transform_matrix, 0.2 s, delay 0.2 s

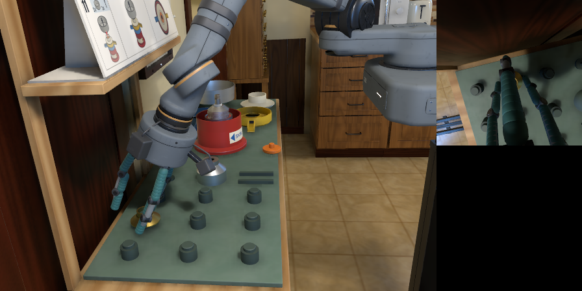R 636 298 37, 44 0 -90, 45 -87 22, 68. Camera 374 932 434, 14 -92 -38, -99 -12 -6
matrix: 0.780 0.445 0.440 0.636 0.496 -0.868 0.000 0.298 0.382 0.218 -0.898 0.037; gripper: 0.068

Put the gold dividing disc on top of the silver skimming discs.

matrix: 0.780 0.445 0.440 0.636 0.496 -0.868 0.000 0.298 0.382 0.218 -0.898 0.041; gripper: 0.056
